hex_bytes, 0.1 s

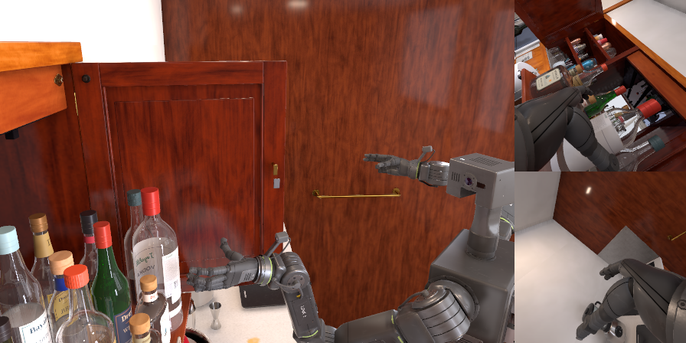R 386 374 1275, -98 -6 -17, -17 3 99, 81, tips 13 -11 103, 20 89 104, 5 90 105, -9 34 56, -18 32 51. L -113 424 755, -89 -31 35, 37 0 93, 81, tips 12 31 89, 18 -110 90, 3 -110 91, -11 -111 88, -26 -104 71. Camera 1888, 0 31 95, 100 0 0

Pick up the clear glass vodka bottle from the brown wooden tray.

8008008008008008000008008008008008008008008008008008008008008008007E67E48508367FF8130008007E981180080080080080080080080E80780780780E
